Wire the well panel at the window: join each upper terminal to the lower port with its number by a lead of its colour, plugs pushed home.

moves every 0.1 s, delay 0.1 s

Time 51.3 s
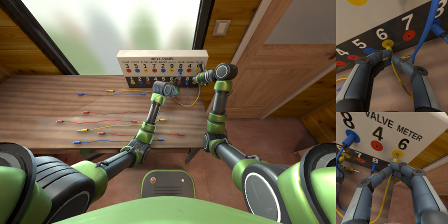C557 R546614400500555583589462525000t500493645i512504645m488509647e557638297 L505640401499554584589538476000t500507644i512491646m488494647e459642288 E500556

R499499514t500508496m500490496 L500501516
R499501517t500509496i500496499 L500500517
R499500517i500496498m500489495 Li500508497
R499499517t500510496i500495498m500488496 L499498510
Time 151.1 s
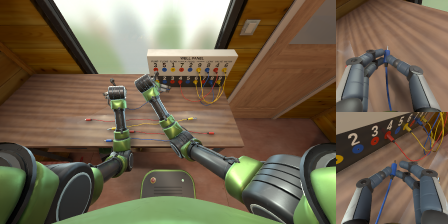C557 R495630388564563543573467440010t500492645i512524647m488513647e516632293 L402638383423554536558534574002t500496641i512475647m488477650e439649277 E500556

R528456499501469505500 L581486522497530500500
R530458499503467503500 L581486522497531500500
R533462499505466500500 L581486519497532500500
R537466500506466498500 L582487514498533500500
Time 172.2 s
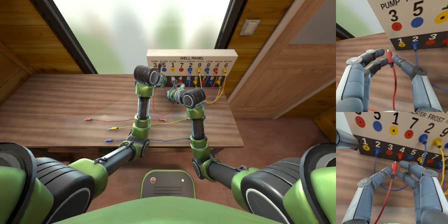C557 R508619377500548588595473515009t500493646i512524647m488514647e543649273 L477611390477559577593538498010t500508645i512475647m488486647e457638296 E500556

R494549561495494500500 L499504531504520499500
R495543552496497500500 L499508521504513499500
R497534540 L500510514
R498521524 L501508507
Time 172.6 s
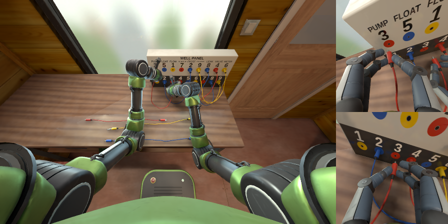C557 R505634397493553584593474524009t500493646i512524647m488514647e543646283 L478611402498556583589538476010t500508645i512475647m488486647e452635300 E500556

hold
R500503503
hold
hold
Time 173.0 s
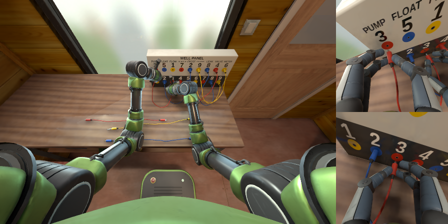C557 R505640403493554584593474524009t500493646i512524647m488514647e542644286 L478613404500555584589538475010t500508645i512475647m488486647e451636300 E500556

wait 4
R500498503499501500500 L500498502
R500498506498501500500 L500497505499501500500
R500498509 L500497508
R500499509 L500498509
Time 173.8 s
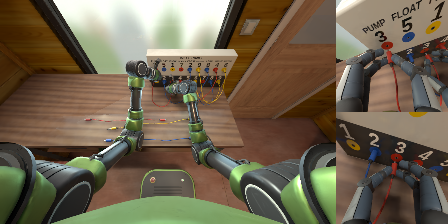C557 R504639404494555584593474524009t500493646i512524647m488514647e542644287 L478613404500555584589538475010t500508645i512475647m488486647e451635301 E500556

R501499511 L500499511
R501498512 L500499511
L500499509
R500499506
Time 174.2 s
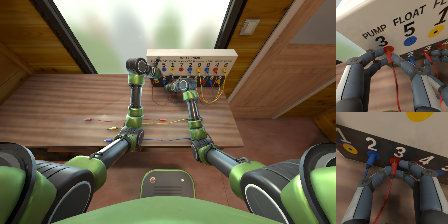C557 R505639407494556583594474524009t500493646i512524647m488514647e542642290 L478613407501555583589538474010t500508645i512475647m488486647e452634303 E500556

R500500505 L500500504
hold
hold
hold
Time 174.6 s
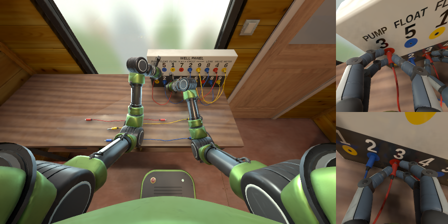C557 R505639409494556583594474524009t500493646i512524647m488514647e542641291 L478613409501556583589538474010t500508645i512475647m488487647e452633305 E500556

hold
R500500502t500506498m500489496 L500500502t500495498m500511496
R500500500t500501500m500499500 L500500500t500499500m500501500
R501502497501500500500t500499500i500502500m500501500 L499502497t500501500i500498500m500499500
R502504493502499500500t500497500i500503500m500503500 L499503493501500500500t500502500i500497500m500497500
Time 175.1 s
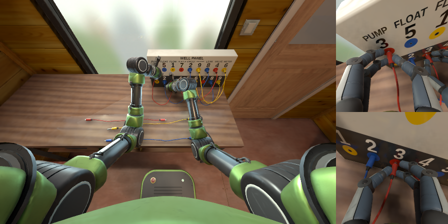C557 R505639409494556583594474524010t500492647i512524647m488514647e542642291 L478613409501556583589538474011t500509646i512475647m488486647e452633305 E500556

R502505490t500496499i500505500m500503499 L498504489501499500500t500503500m500497500
R502504487502499500500i500502500m500503500 L498504486i500501500
R501502489i500499500m500501500 L499502488i500503500
Rt500499500i500496500 Li500505500
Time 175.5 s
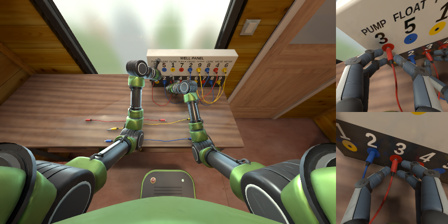C557 R505641405493554584593474524018t500488646i512528647m488518647e542643287 L478614406500555584589538475017t500512646i512474647m488482648e451635301 E500556

Rt500494500i500494500 Lt500505500i500507500m500500499
Ri500493500 Li500507500
Ri500492500m500499500 Lt500505500
hold
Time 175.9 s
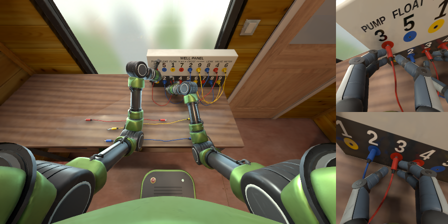C557 R505641405493554584593474524020t500483646i512522647m488518647e543644286 L478614405500555584589538475017t500516646i512481647m488483647e451636300 E500556

hold
hold
R501500499t500505500i500495500m500494500 Lt500495500i500505500m500504500
R501501499t500506500i500494500 L499500499t500494500i500506500m500505500
R501502499t500506500i500494500m500493500 Lt500494500i500506500m500505500
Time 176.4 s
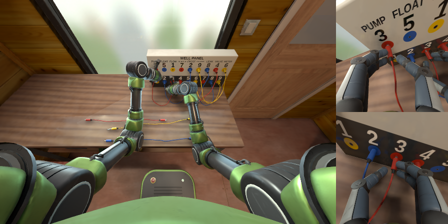C557 R505641405493554584593474524016t500483646i512516647m488516647e543644286 L478614405500555584589538475017t500517646i512483647m488483647e451636300 E500556

Rt500506500i500494500m500493500 Lt500494500i500506500m500505500
Rt500506500i500494500m500493500 Lt500494500i500506500m500505500
Rt500506499i500500499m500494499 Lt500494500i500501500m500505500
R500498500t500505497i500495497m500495497 Lt500499500i500500499m500506500
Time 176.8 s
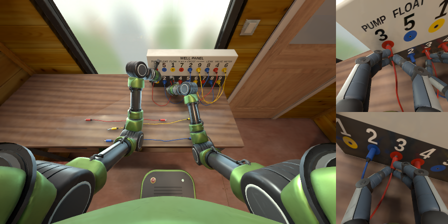C557 R505642405493554584593474524003t500490646i512511647m488509648e543644286 L477615405500555584589538475004t500510646i512489647m488489647e451636300 E500556

R499498500t500508497i500492497m500492497 L501499500t500497498i500504498m500501499
R499496501t500508497i500491498m500492497 L501497501t500489494i500511496m500508496
R498494503t500509497m500492497 L502496503t500482491i500516494m500513494
R498495511t500510496i500491497m500491496 L502496510m500513494
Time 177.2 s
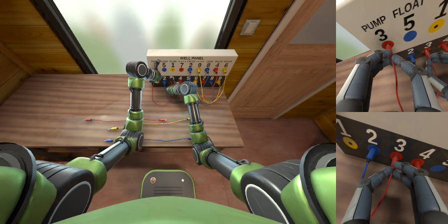C557 R505641405493554584593474524000t500491646i512509647m488507647e543644286 L477614405500555584589538475000t500507645i512491647m488491647e451636300 E500556

R499496518t500510495i500491496 L502497517t500483491i500511495m500516493
R499498519t500511494i500491496m500490495 L501498517t500482490i500511495m500518492
Rt500512494 Lt500480488i500512493m500520490
Rt500512495i500496499m500488496
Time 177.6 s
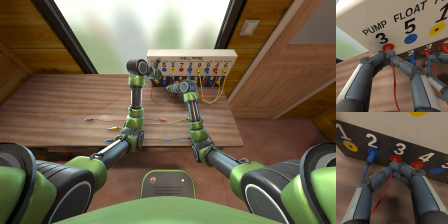C556 R505640408494555583593474524000t500492645i512502644m488508647e542643291 L478614408500556583589538475000t500504644i512499644m488490647e452634304 E500556

R499500511t500512495m500487496 L501500511
R499500506t500513494i500495498m500486495 L501500506t500481489i500511494
R499500501 L501500502
R499500498t500515493i500494497m500485494 L501500499
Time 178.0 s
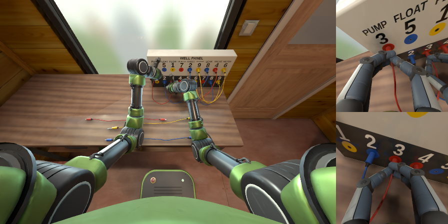C556 R505640409494555583593474524000t500493644i512501644m488508647e542642291 L478614409499556583589538475000t500504643i512499644m488490647e452634305 E500556

R499500497 L500500497
R499500497t500516492i500493496m500484493 L500500497
hold
Rt500516492i500492496m500482492
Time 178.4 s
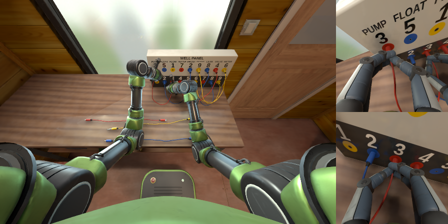C557 R505640406494554584593474524000t500494644i512501644m488509647e542643288 L478614406500555583589538475000t500504643i512499644m488490647e452635302 E500556

hold
Rt500517491m500481492 Lt500486493i500507497m500516493
Rt500511494i500496498m500485494 Lt500492497i500503499m500511496
Rt500508496i500498499m500488495 Lt500493497i500502499
